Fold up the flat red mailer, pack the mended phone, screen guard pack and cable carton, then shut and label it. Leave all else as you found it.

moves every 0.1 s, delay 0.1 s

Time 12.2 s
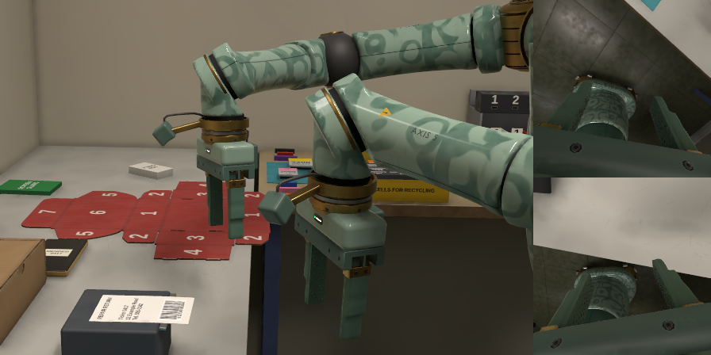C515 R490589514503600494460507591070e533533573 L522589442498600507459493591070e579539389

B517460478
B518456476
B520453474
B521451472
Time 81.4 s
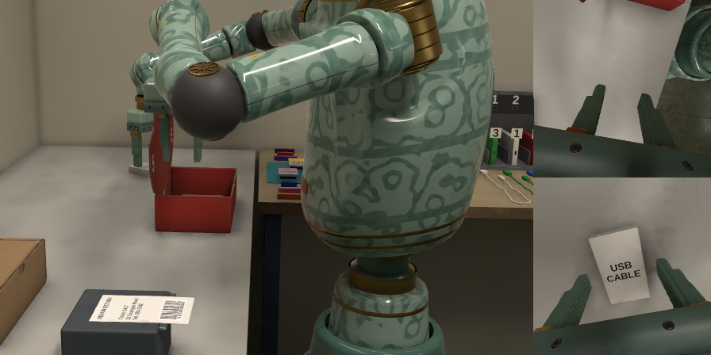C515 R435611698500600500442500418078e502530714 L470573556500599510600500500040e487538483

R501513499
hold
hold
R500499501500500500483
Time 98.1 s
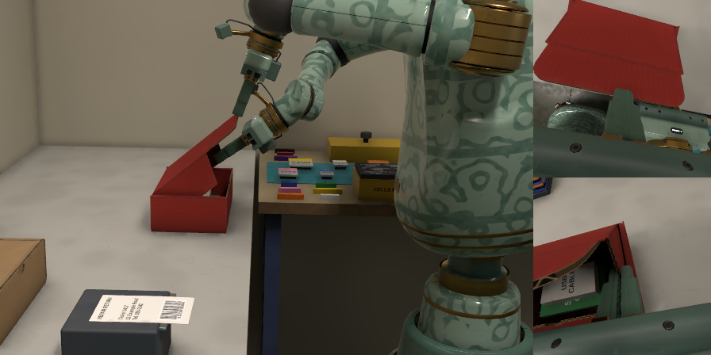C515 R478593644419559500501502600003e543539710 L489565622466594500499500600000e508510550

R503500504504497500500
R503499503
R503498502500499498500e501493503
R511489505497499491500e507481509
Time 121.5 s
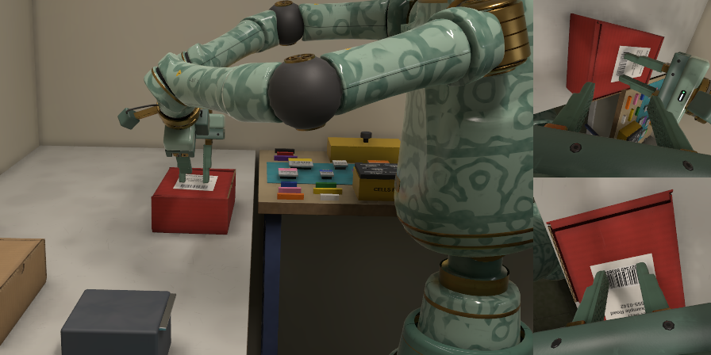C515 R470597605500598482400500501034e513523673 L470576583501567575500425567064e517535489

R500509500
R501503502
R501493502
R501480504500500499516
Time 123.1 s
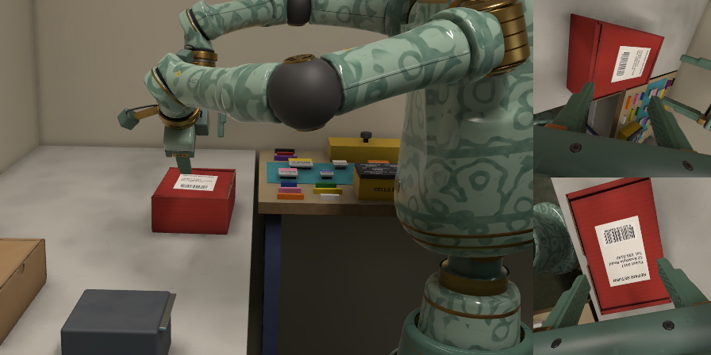C515 R471577621499597477400500502080e519514687 L469577584501567575500425567064e517535489

hold
hold
R501499500
hold
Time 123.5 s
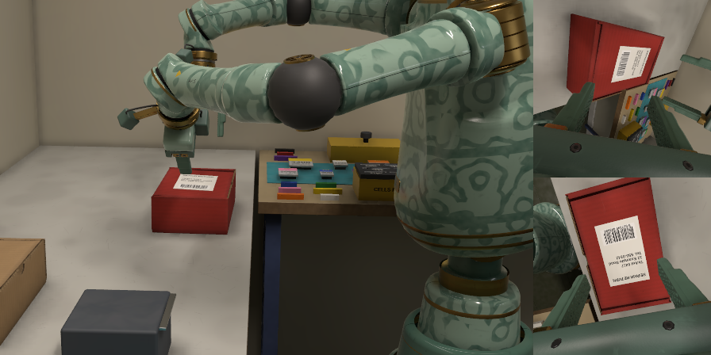C515 R471576621499597477400500502080e519514687 L469577584501567575500425567064e517535489

hold
hold
hold
hold
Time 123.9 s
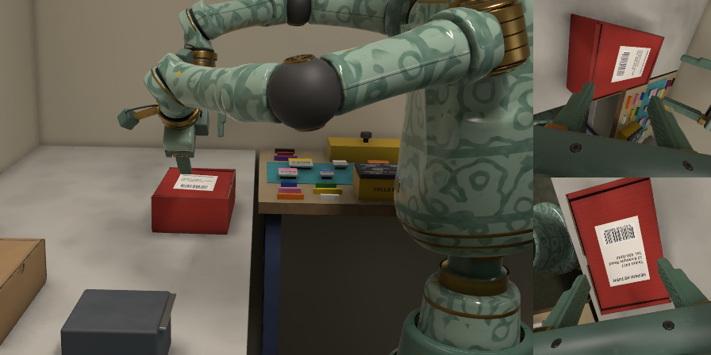C515 R471576621499597477400500502080e519514687 L469577584501567575500425567064e517535489

done
